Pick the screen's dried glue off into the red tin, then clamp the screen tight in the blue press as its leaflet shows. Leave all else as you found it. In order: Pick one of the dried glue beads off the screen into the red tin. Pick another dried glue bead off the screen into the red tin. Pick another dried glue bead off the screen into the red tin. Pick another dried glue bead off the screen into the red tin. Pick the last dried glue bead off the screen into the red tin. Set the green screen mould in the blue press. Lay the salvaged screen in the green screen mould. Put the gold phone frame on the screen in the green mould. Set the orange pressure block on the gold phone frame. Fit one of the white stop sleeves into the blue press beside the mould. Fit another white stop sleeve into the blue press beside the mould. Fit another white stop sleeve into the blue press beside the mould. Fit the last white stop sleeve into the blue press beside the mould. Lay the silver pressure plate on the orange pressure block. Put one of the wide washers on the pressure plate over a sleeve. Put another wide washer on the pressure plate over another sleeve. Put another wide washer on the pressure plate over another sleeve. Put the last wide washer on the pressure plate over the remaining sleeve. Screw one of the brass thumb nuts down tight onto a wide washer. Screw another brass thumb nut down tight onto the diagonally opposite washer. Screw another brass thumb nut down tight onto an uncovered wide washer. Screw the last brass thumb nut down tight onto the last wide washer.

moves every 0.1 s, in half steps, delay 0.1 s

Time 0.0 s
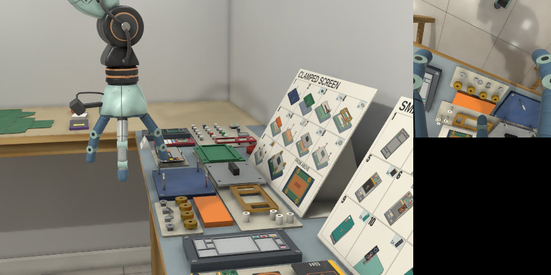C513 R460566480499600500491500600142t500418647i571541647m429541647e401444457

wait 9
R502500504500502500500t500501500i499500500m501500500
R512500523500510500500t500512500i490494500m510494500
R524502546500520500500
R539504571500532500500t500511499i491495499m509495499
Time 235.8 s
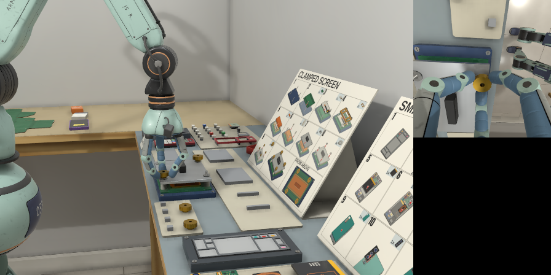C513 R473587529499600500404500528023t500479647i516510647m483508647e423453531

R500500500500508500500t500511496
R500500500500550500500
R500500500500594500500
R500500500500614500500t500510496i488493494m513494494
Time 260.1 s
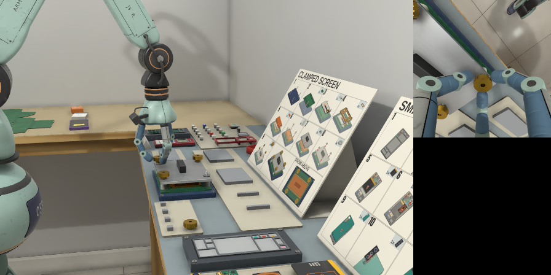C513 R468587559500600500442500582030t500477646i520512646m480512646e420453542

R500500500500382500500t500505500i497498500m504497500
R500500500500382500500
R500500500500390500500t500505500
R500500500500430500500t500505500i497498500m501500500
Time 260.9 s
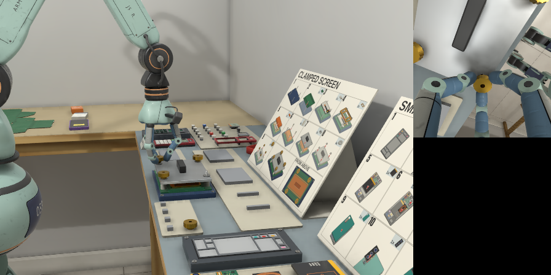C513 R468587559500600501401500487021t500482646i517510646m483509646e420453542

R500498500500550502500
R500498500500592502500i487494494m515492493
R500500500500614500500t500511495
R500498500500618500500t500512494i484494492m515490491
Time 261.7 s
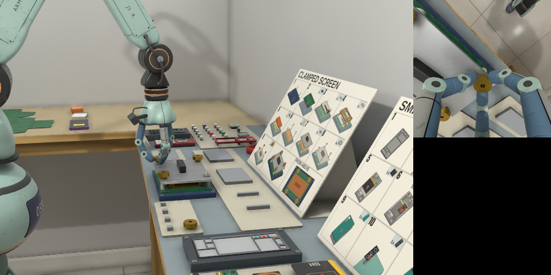C513 R468587559500600500465500594020t500483646i517508646m484509646e420453542

R500500500500620500500
R502500500500618500500
R502498500500618500500
R502498500500618500500
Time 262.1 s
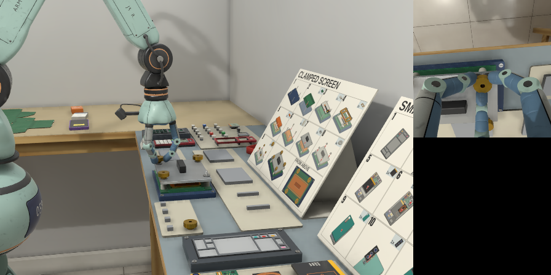C513 R467587559500600500550500586020t500483646i516509646m484509646e420453542

R502500500500620500500
R502498500500620500500
R502498500500618498500
R502500498500620498500
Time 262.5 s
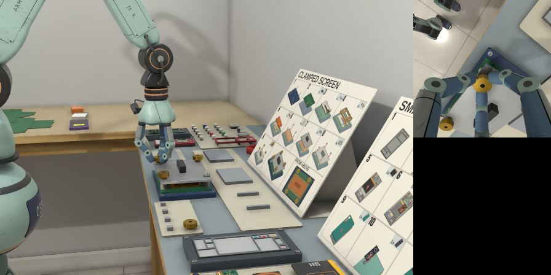C513 R467587560499600500599501515020t500483646i516509646m484509646e421453543

R502498498502618500500
R502498498502618500500i484496492
R502500498500616500500
R502500498500618500500
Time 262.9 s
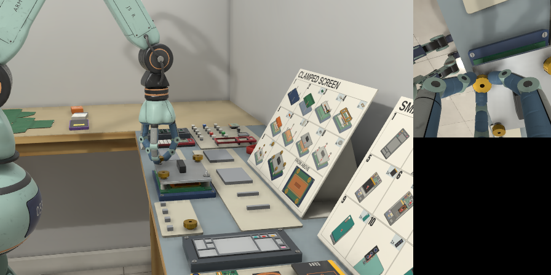C513 R467587560499600500574501433020t500483646i516509645m483508646e421453543

R500498498500618500500
R500498498500620500500
R500498498500620500500
R500498498500618500500
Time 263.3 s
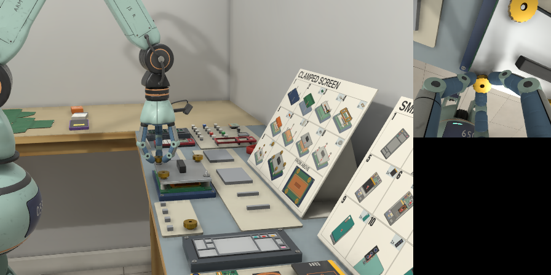C513 R468587560499600500496500400020t500483646i515509645m483508646e421453543

R498500498500618500500
R498500498500608500500
R498498500500570500500
R498498500
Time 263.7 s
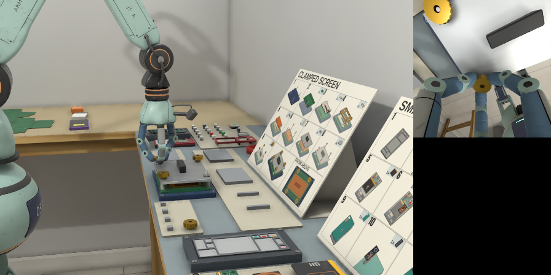C513 R468587559499600501424500435020t500483646i515510645m483508646e421453542

R498498500498504500500
Ri486494493m516491491
hold
R498498500500498500500t500509496i489496495m513493494
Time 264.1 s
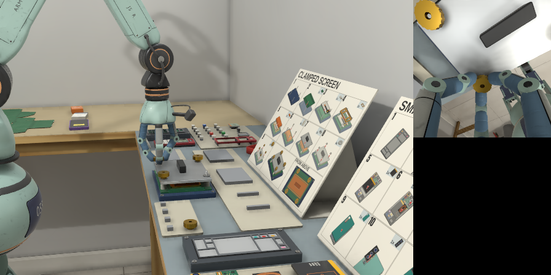C513 R468587559500600500421500439020t500483646i515509645m483508646e421453543

R498498500500494500500t500503499i496499499m504498499
R498498500500484500500t500499500i501501500m499500500
R498500500500446500500t500497500i503502500m497501500
R500500500500406500500t500497499m497502499
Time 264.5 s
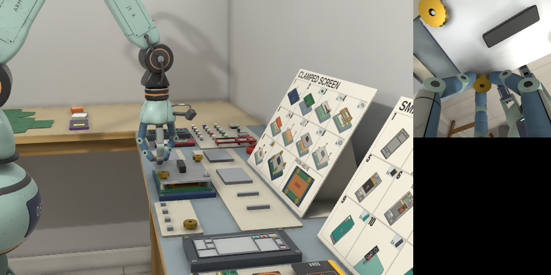C513 R468587559500600500428500431023t500481647i517510646m481508647e421453542

R500500500500386500500
R500500500500382500500t500499500i500500499
R500500500500382500500t500499500i501500500m500501500
R500500500500384500500t500498501i501500501m500501501
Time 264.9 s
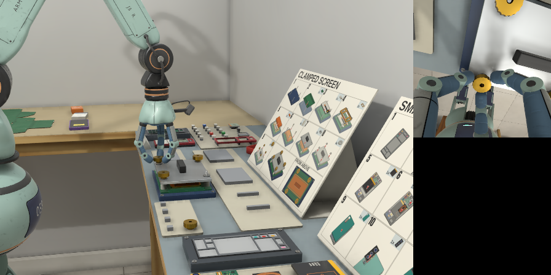C513 R468587559500600500503500400028t500478646i518511645m479510646e421453542

R500500500500382500500
R500500500500382500500i501500501m500501500
R500500500500382500500
R500500500500384500500
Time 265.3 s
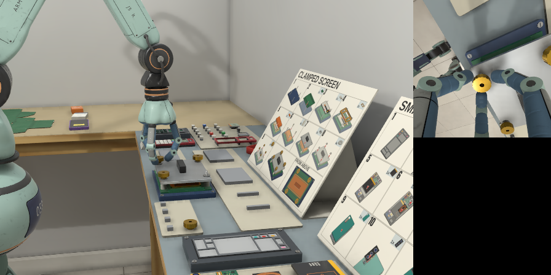C513 R468587559500600500579500438030t500477647i520511646m479511647e421453543

R500500500500382500500
R500500500500382500500
R500500500500384500500
R500500500500382500500
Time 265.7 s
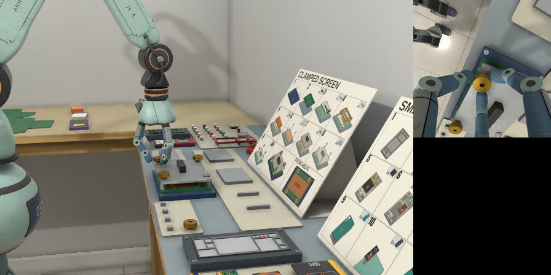C513 R468587560500600500598500521030t500477647i520511647m479511646e421453542

R500500500500382500500
R500500500500384500500
R500500500500382500500
R500500500498382500500
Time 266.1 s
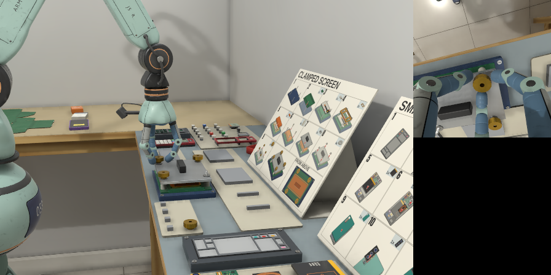C513 R468587559500600501547500589030t500477647i520511647m479511646e421453542

R500500500498382498500
R500500500500382500500
R500500500500382500500
R502500500500380500500
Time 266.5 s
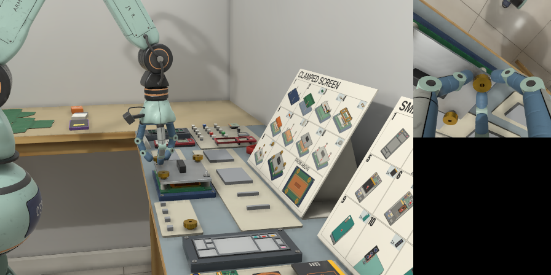C513 R468587559500600500462500592030t500477647i520511647m479511646e420453542

R500500500500382500500
R500500500500382500500t500505500i496498500m504498500
R500500500500382500500
R500500500500390500500t500505500i496498500m504498500
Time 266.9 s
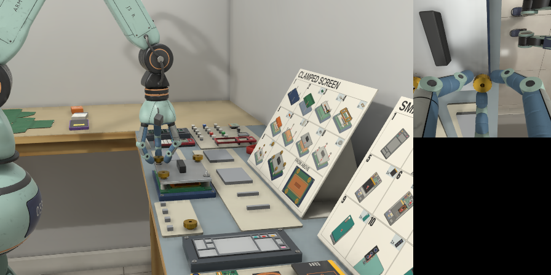C513 R468587560499600501404499529027t500479647i518511647m481511646e421453542

R500500500500428500500t500505500i500499500m504498500
Rt500502499i499499499m501500499
Rt500506497i493495497m507497497
Rt500510495i487492494m513494494
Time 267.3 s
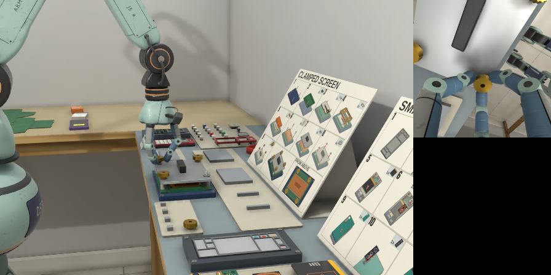C513 R468587560499600500401499487023t500481647i517510647m482509647e421453542

R498500500500508500500i488493494m512494494
R500498500500548500500
R500498500500594500500
R500500500500614500500t500511495i486495494m512493494
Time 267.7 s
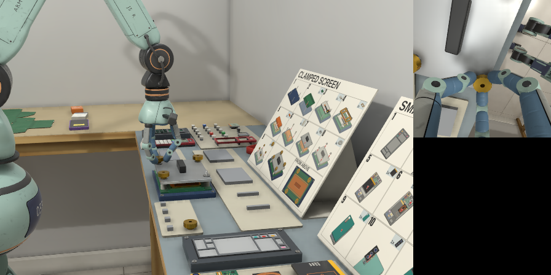C513 R468587559499600500401499512020t500482647i517508646m484510646e421453542

R500500500500618500500t500512494i484494492m514491492
R500498500500618500500t500513494i483494492m514490492
R500498500500618500500
R500498502500618500500i483494491
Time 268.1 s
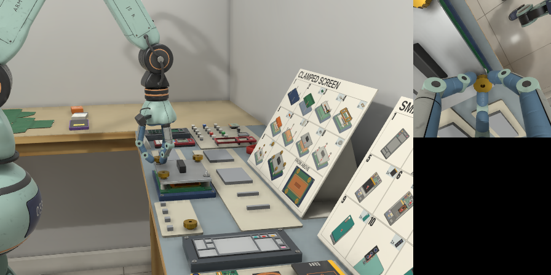C513 R468587559500600500446499584020t500483646i516508646m484510646e421453542

R500498502500618500500
R500498502500618500500
R502498502500618500500i483495492m514489492
R502498500500620500500
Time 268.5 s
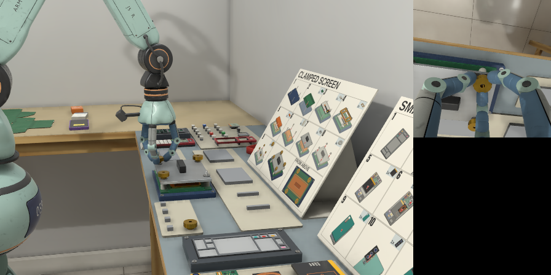C513 R467587559500600500530500595020t500482646i516508646m484509646e421453542

R502498500500618500500
R502498500500618498500
R502498500500618498500
R502498500500620500500
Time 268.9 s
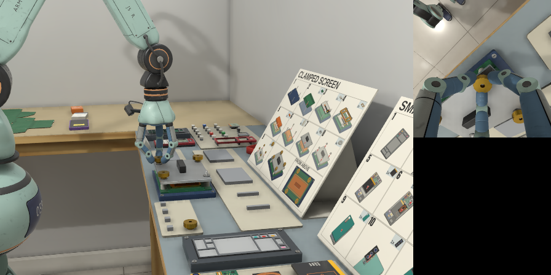C513 R467587560500600500593500537020t500482646i516508646m484509646e421453543

R504498498502620500500
R502498498500618500500i483496492
R502498498500620500500
R502500498500618500500
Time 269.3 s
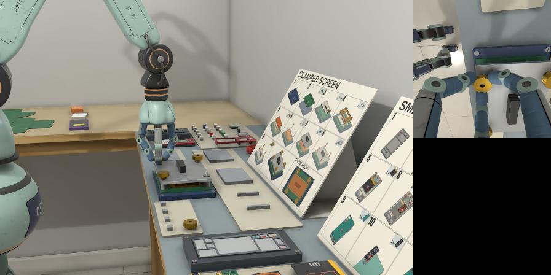C513 R467587560499600500587500451020t500482646i516509646m484509646e421453543

R502498498500618498500
R502498498500618498500
R500500498500618500500
R500498496500620500500
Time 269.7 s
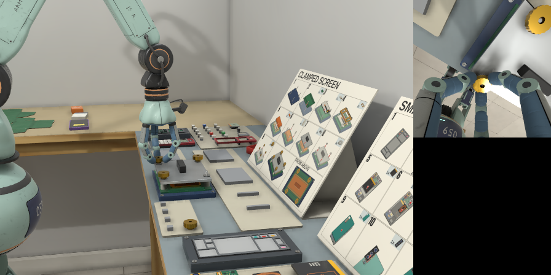C513 R468587560500600500518500402020t500482646i515510646m483508646e421453543

R500498498500620500500
R498500498500618500500
R498498498500610500500i485493492m516492491
R498498498500570500500
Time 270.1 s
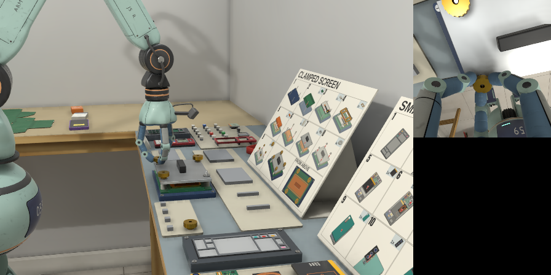C513 R468587560500600500436500423020t500482647i515510646m483507646e421453543

hold
hold
hold
R498498500500496500500t500507497i492497497m509495496
R498498500500484500500t500499500i499500500m501500500
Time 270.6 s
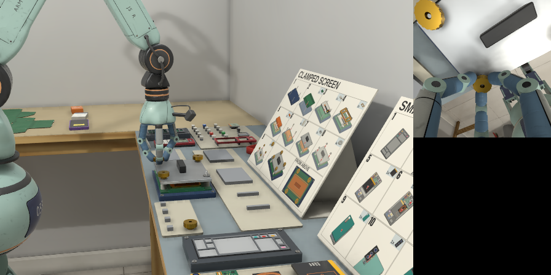C513 R468587559500600500421500438020t500482646i515509646m483508646e421453542

R498498500500444500500t500498500i502501500m498501500
R500500500500404500500t500496500i503502500m497502500
R500500500500386500500
R500500500500384500500m498502500
